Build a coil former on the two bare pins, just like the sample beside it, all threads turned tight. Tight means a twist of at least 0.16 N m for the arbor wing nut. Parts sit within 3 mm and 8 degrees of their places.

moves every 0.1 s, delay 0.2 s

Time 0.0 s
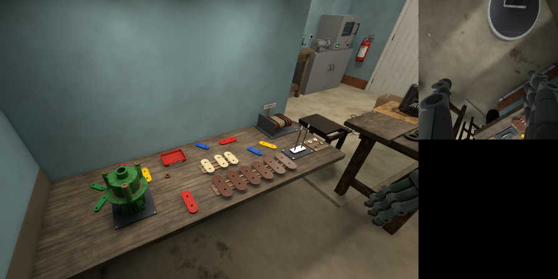C534 R637617326500600500404500529152t500408676i530590678m500590678r470590678e564530263 E516535

hold
Ri500503499r500503499
Ri500513494r500513494
Ri500520490r500520490
Ri500528482r500528482
Ri500522485r500522485
Ri500515489r500515489
Ri500508494r500508494
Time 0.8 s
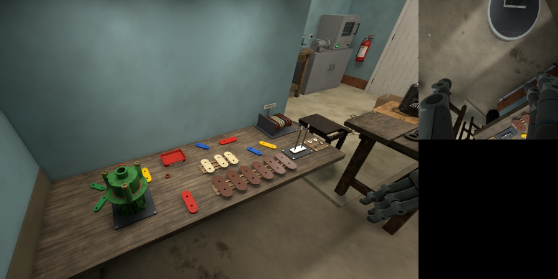C534 R637617326500600500404500529152t500408676i530605672m500590678r470605672e564530263 E516535

hold
hold
R500498500
R500493500e500493500
R500486500e500485500
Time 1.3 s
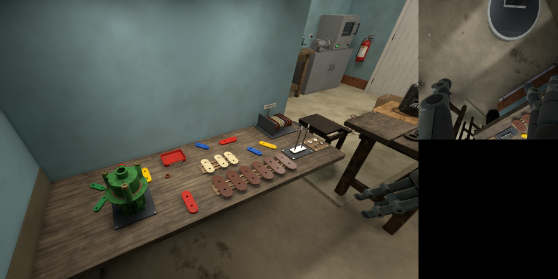C534 R637617326500600500404500529152t500407676i530624658m500590678r470624658e564530263 E516535

R500480500e500480500
R500476500e500479500
R500475500e499479500
R500478500e500480500
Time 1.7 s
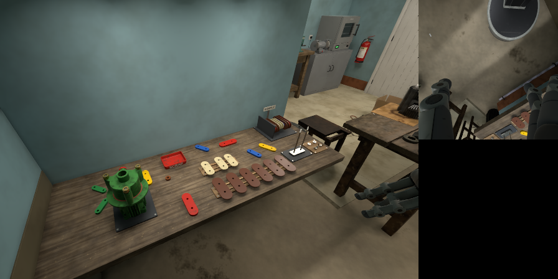C534 R637616326500600500404500529152t500407676i530624658m500590678r470624658e564530263 E516535

R500480500e500480500
R500481500e500480500
R500481500e500480500
R500480500e500480500
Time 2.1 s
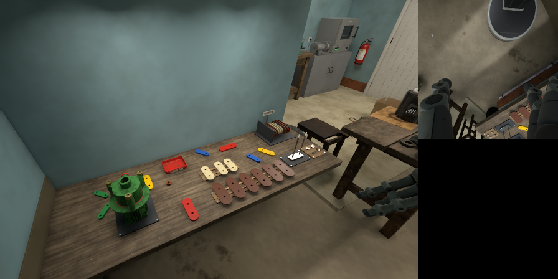C534 R637615326500600500404500529152t500407676i530624658m500590678r470624658e563530262 E516535

R500479500e500480500
R500480500e500480500
R500481500e500480500
R500482500e500480500
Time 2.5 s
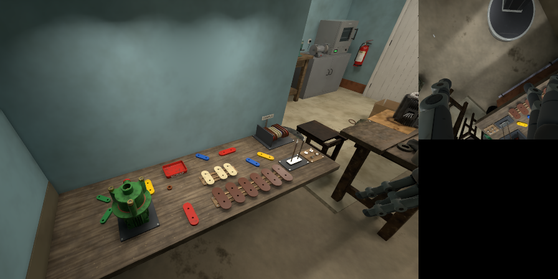C534 R637615326500600500404500529152t500407676i530624658m500590678r470624658e563530262 E516535

R500485500e501480500
R500491500e501485500
hold
hold
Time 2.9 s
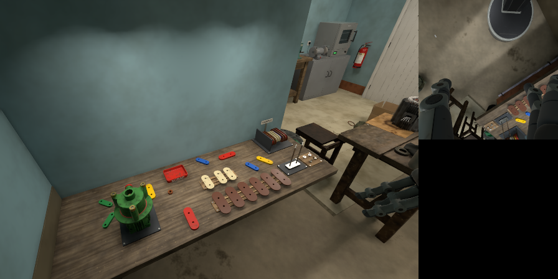C534 R637616327500600500404500529152t500407676i530624658m500590678r470624658e564530263 E516535

hold
hold
hold
R500499500 B501500501
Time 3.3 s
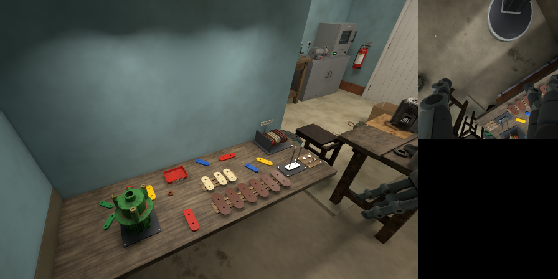C534 R637617326500600500404500529152t500407676i530624658m500590678r470624658e564530263 E516535

B507500506
B516500513
B526500520
B535501527
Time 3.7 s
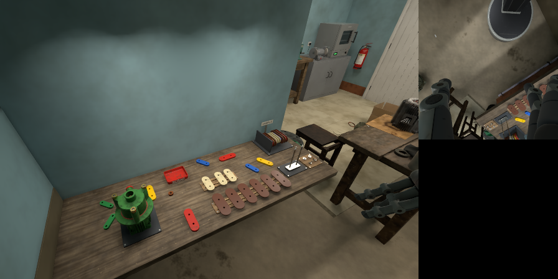C534 R637617327500600500404500529152t500407676i530624658m500590678r470624658e564530263 E516535

R499500501 B543501535
B550502539
B556502543
R500500502 B561503546
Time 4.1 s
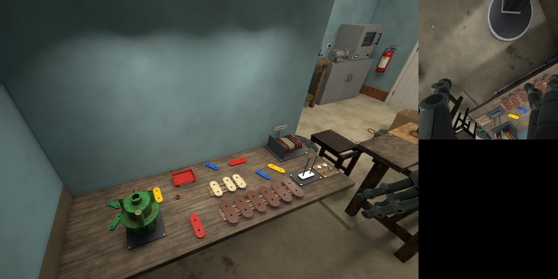C534 R637617327500600500404500529152t500407676i530624658m500590678r470624658e564530266 E516535

B564503550
B566503551
R499500500 B567503551
B566503551
